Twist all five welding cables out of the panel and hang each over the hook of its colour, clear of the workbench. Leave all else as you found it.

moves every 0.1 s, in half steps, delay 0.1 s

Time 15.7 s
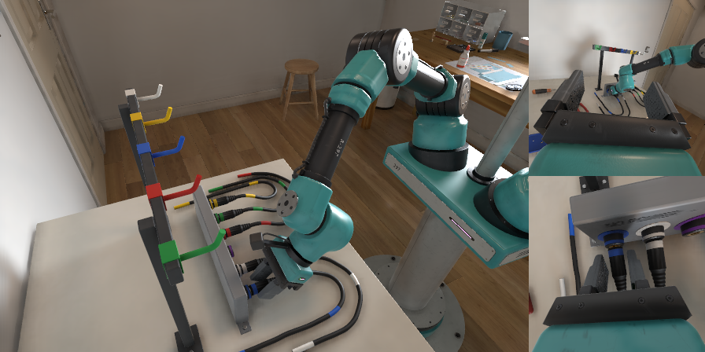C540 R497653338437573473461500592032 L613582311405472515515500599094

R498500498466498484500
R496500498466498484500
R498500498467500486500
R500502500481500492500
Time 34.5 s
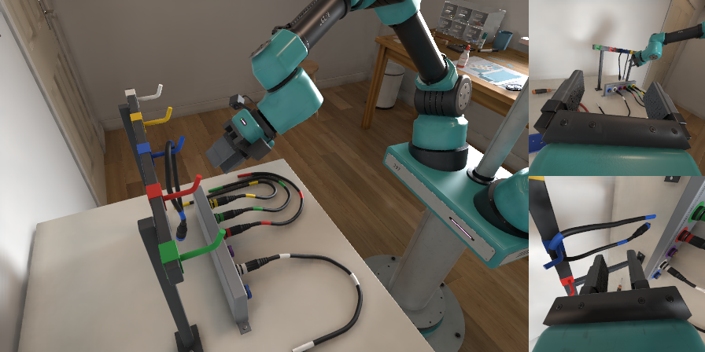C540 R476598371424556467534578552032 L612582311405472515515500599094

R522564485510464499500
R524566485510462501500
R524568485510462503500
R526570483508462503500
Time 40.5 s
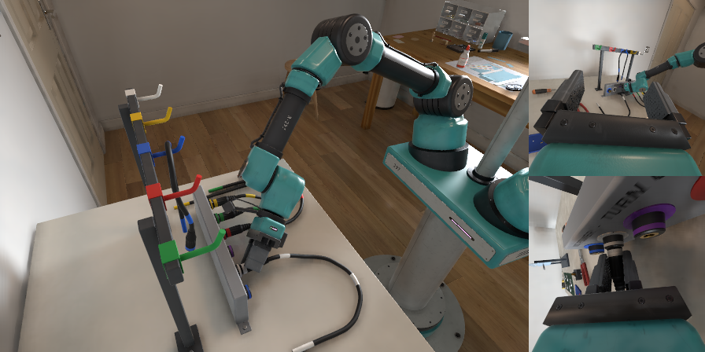C540 R491653349461553425471570565021 L612582311405472515515500599094

R498502502529500512500
R498502502536500517500
R500502502536500517500
R500500502536500517500
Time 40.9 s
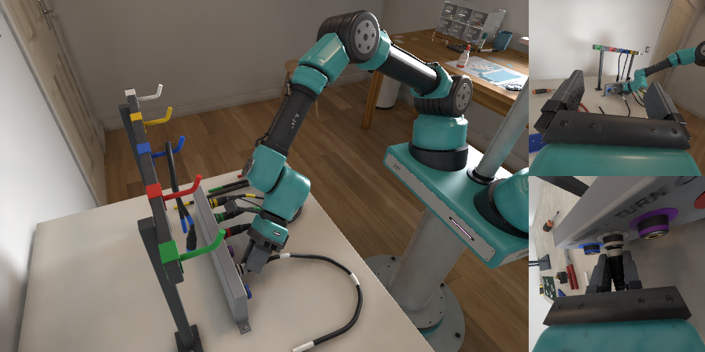C540 R491653350456563437466554577021 L612582311405472515515500599094

R498500502537500515500
R498500502537500515500
R498500502535500514500
R500500502535500514500
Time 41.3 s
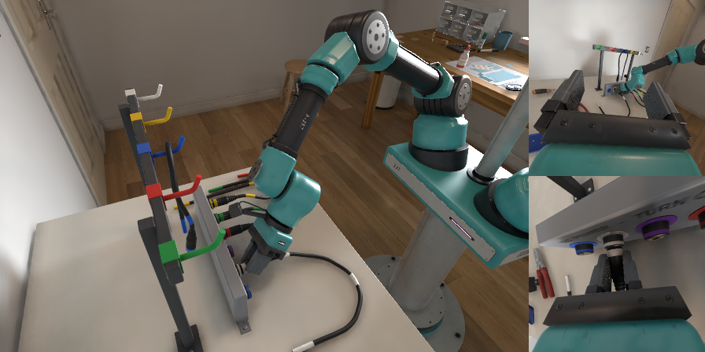C540 R491653350447573457461524589021 L612582311405472515515500599094

R498500502535500514500
R498500502535500514500
R500500502535500514500
R500498502535500514500
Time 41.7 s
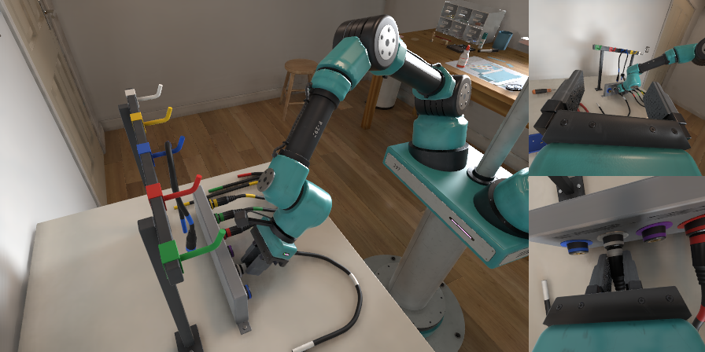C540 R491653350439575474460499592021 L612582311405472515515500599094

R502498504535500514500
R503498504537498515500
R503498504537498515500
R505496505535498514500
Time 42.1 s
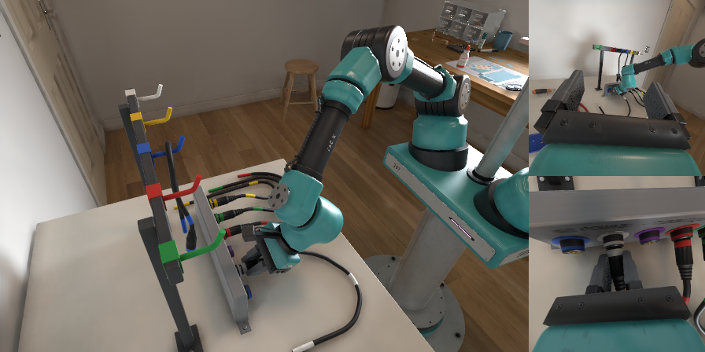C540 R491653350431572494462471588021 L612582311405472515515500599094

R507496505535498514500
R509496505537498515500
R509494505537498515500
R509494505537498515500
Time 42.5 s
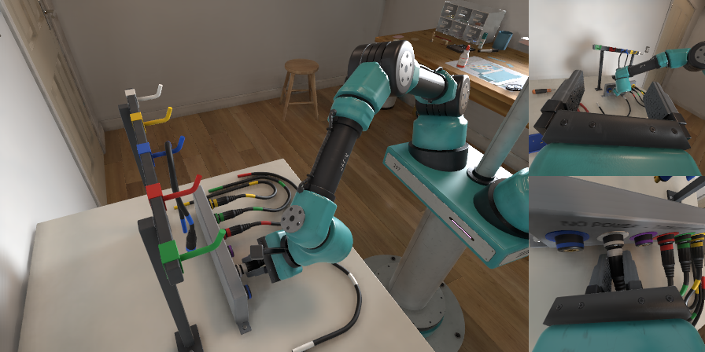C540 R491653351423563512467445577021 L612582311405472515515500599094

R510494503537498513500
R510494503537498515500
R510494503537498515500
R508496503535498514500
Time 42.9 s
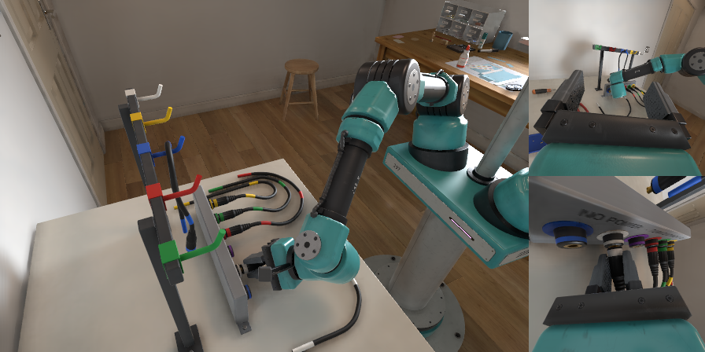C540 R492653351417549526474423559021 L612582311405472515515500599094

R504496500533498514500
R504496500525498509500
hold
R504498502506500501500
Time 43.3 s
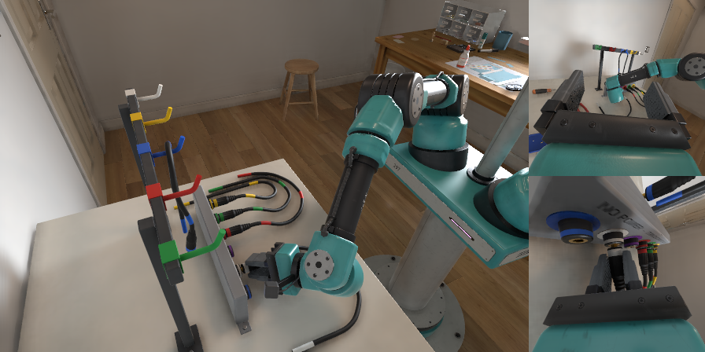C540 R492653351413538533479413545021 L612582311405472515515500599094

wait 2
R506498501
R510498501500502500500
R514498502
R518498504
R525498507
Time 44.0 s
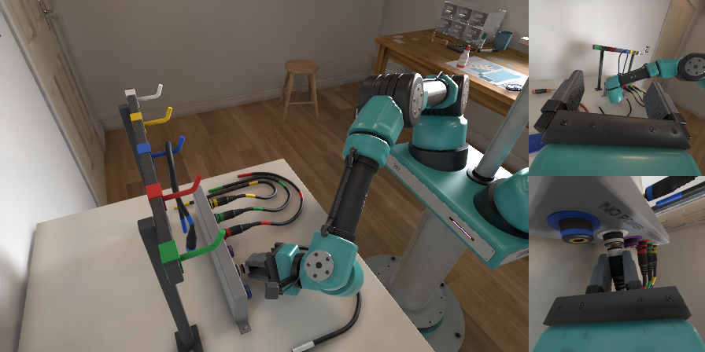C540 R492653351414538533479413544020 L612582311405472515515500599094

R531498510
hold
R522498505
hold
